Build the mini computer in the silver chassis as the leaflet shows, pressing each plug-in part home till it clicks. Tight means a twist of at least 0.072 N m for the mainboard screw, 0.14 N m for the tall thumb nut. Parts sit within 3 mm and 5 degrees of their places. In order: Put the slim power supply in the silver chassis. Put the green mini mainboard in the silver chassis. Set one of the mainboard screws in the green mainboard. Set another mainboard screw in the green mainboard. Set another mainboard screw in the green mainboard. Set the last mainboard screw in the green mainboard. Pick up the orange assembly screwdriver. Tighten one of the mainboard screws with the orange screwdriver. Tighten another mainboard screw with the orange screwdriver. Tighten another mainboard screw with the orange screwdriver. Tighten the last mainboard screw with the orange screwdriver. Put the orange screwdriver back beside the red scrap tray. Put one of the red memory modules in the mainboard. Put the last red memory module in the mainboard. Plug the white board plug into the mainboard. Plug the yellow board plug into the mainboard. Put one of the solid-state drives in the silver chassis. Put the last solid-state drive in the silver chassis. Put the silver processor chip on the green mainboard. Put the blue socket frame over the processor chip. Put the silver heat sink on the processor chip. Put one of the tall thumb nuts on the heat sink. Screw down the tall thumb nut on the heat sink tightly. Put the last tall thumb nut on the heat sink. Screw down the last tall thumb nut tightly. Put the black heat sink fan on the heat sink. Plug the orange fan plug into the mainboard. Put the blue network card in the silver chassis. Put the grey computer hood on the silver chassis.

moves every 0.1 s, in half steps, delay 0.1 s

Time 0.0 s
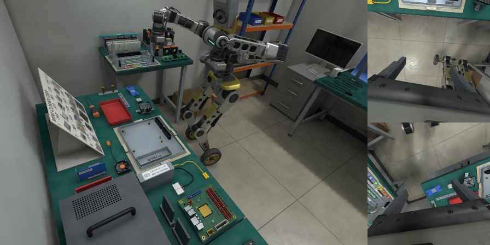C540 R476632559500600500539500408110e488589629 L551626478500600500461500592110e622581487

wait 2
L502500499
L506502498501498502500
L509504496
L513508494503496501500e512508502
L515510496503496501500e516510502
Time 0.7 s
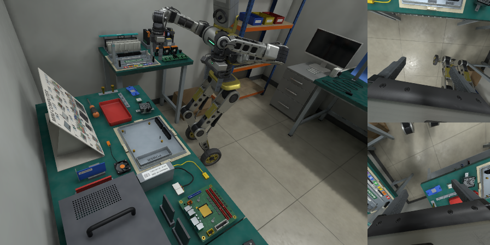C540 R476632559500600500539500408110e488589629 L553627477499600501460499591110e624583487

L515510496503496503500e517516499
L515512496505494502500
L518516497505494502500
L517520499506496504500
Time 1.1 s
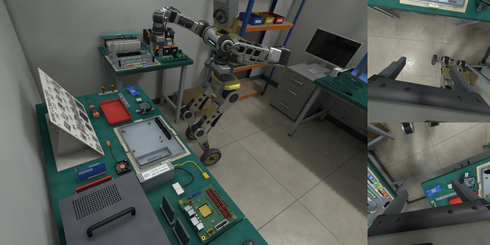C540 R476632559500600500539500408110e488589629 L556629476497600504456495590110e628587486

L513522501508498503500
L511524504508500503500e513536494
L506526508508500503500e509544492
L502526510508502503500e505544491
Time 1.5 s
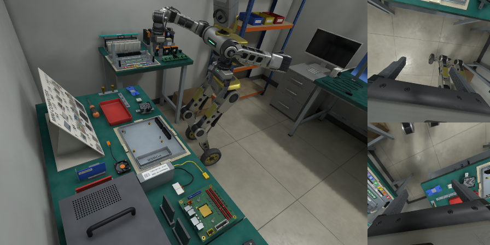C540 R476632559500600500539500408110e488589629 L559634477494599510455489589110e632595485

L497526514508504503500e501540491
L493526518508506503500e495542489
L487526521507508501500e490542487
L482522523505510502500e486538487
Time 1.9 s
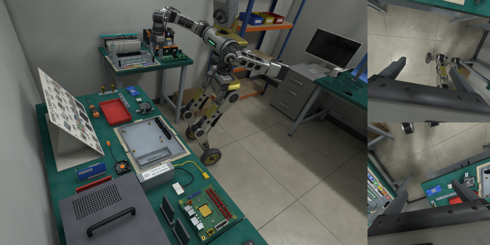C540 R476632559500600500539500408110e488589629 L558640480492598516459482589110e631604483

L479518527503512501500e478532485
L479516527503512501500e474526485
L476512526501514502500e475520487
L474508526498516501500
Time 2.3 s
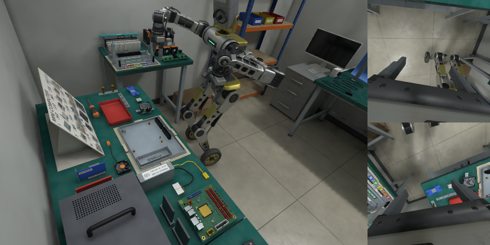C540 R476632559500600500539500408110e488589629 L553644486493598519467480592110e626610480

L474506526496516500500
Re502500499 L475504524495516498500e467506488
L479500522493514499500e470500491
L478496520491516499500e466494491
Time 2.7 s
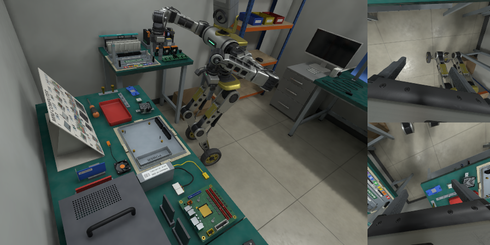C540 R476632559500600500539500408110e488589629 L548645491495599516477483596110e619612478

Re500498500 L479496518490514498500e468490492
L485494515490512498500e474490496
L488492512491510499500e480488498
L491494508490510498500e481488497
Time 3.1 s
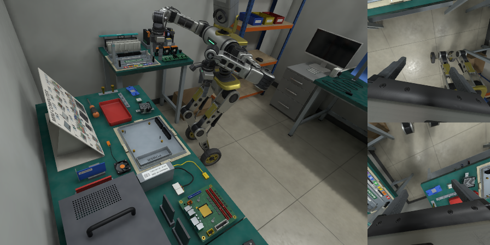C540 R476632559500600500539500408110e488589629 L544644495498600509488491599110e613610476

L492494506490508498500e480488498
L492494506493506499500e482488499
L495494504493506499500e491486499
L496496502494504501500
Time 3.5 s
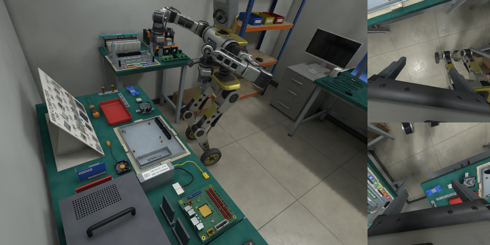C540 R476632559500600500539500408110e488589629 L542642496500600503493497600110e609607476

L496496502496502500500
hold
hold
hold
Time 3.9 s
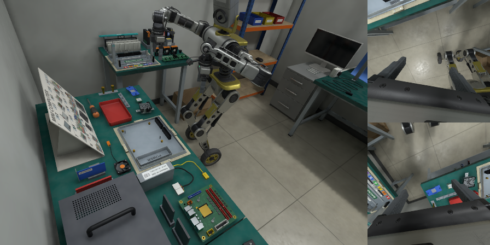C540 R476632559500600500539500408110e488589629 L542642496500600500495500600110e608606476

B500500502
B501500509
B502500518
B504500528
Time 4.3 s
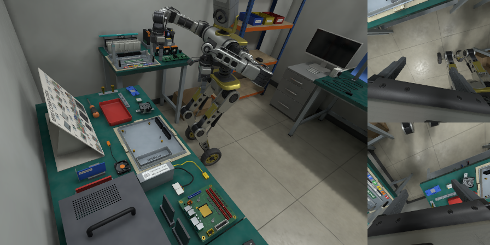C540 R477632556500600500542500409110e487589627 L544642495500600500492500600110e611606476

R501500497 L502500499 B505500537
B505500545
L502500499 B506500553
L502500499 B507501560
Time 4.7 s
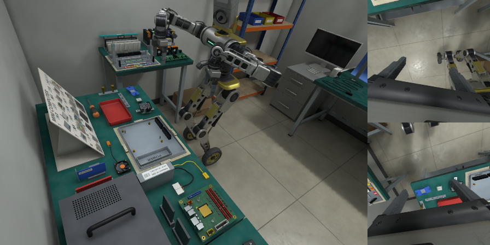C540 R483632541500600500553500415110e483589612 L558642489500600500479500598110e626606480

B508501567
B509501572
R502500499 B509500575
B509500578
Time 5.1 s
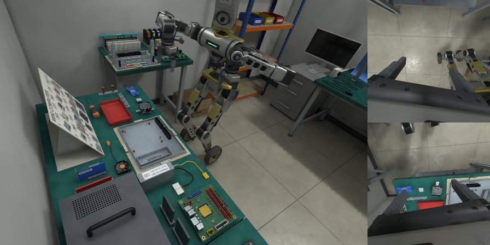C540 R496632518500600500570500429110e481589587 L580642484500600500458500591110e649607489

B509501580
L502500499 B510501581
B510501580
B509501579
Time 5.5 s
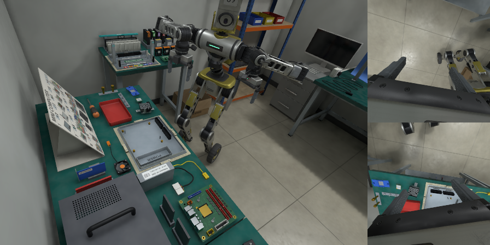C540 R517632496500600500585500448110e485589560 L606642483500600500438500578110e672607505

B509501576
B509500572
B508500566
L498500501 B507500560
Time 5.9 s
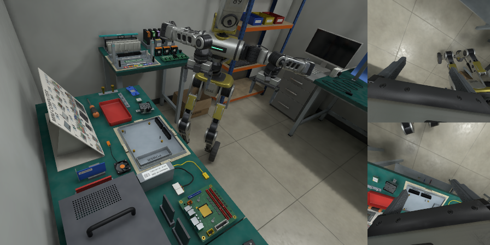C540 R539632481500600500595500468110e494589536 L629642488500600500422500563110e689607524

B506500554
B505500546
R498500501 B505501537
B504501529
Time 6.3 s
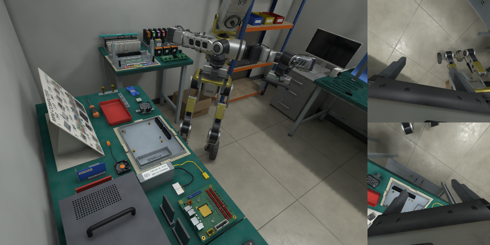C540 R555632475500600500598500482110e503589523 L643642495500600500414500551110e697607539

L499500498 B502500520
L497500499 B501500510
R496498502 B503500502
R497500499 B510500499
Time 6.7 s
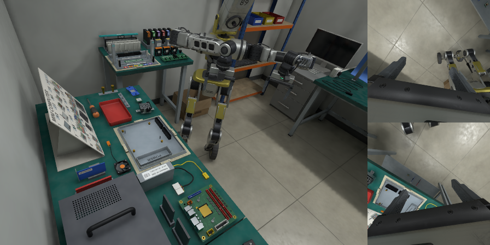C540 R559632473500600500599500485110e505589519 L647642496500600500412500547110e699606542

B520500499
B531500500
B540500501
B548500501
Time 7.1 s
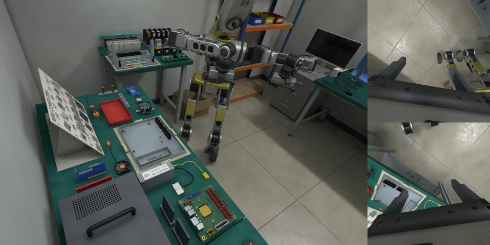C540 R557632461500600500599500485110e503589507 L645642484500600500412500547110e697606530

B554500500
B560500500
B564500500
B566500500
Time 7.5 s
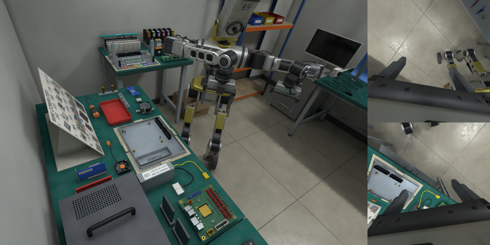C540 R554632435500600500599500485110e499589482 L641642459500600500412500547110e693606505

B567500500
B567500500
B566500500
B562500500
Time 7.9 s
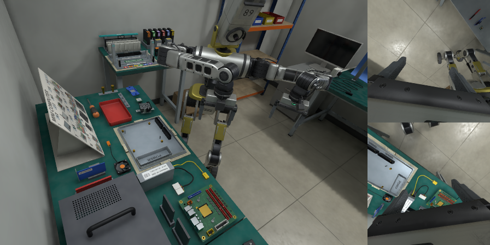C540 R549632406500600500599500485110e495589453 L637642429500600500412500547110e689606475

B557500500
B550500500
B543500500
B534500500
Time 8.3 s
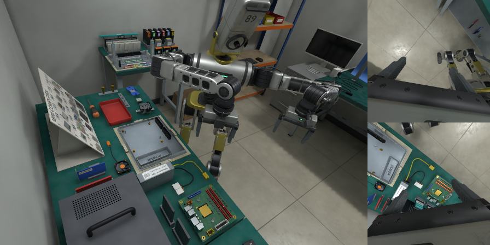C540 R546632384500600500599500485110e492589430 L634642407500600500412500547110e686606453

B525500500
B515500500
B506500499
B501500491
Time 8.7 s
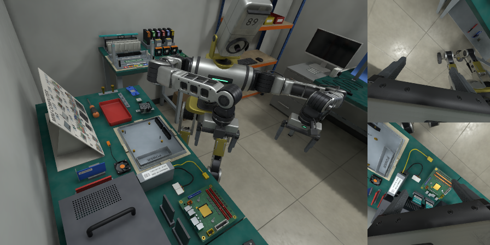C540 R545632376500600500599500485110e491589423 L632642399500600500412500547110e684606445

B502500477
R497500499 L497500499 B505500461
B508499448
R496500500 L497500497 B510499438
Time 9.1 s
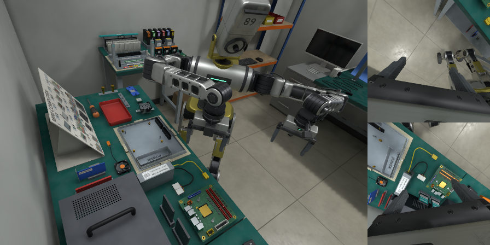C540 R532632377500600500597500475110e483589429 L621642391500600500418500557110e678606431

B510499432
L499500498500502500500 B510500430
B510500431
B509500437
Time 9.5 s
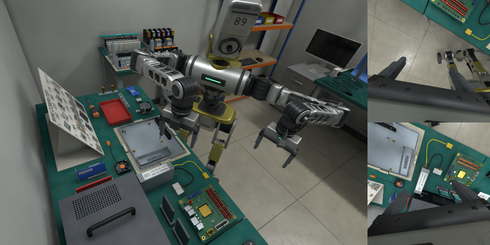C540 R506632382500600500589500455110e469589443 L597642377500600500432500573110e661606404

B508499445
L501500502 B506499457
R502500499 B504500471
L503500501 B501500487
